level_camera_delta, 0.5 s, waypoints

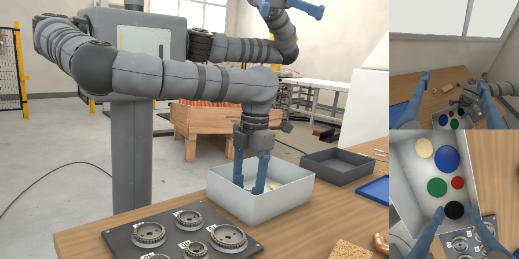R 146 329 639, 0 100 0, 51 0 -86, 52. L 232 -97 752, 15 34 -93, -99 3 -15, 124. Camera 388, 2 27 96, 100 -6 0

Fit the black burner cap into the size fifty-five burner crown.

R451422474500516501491 L500500500
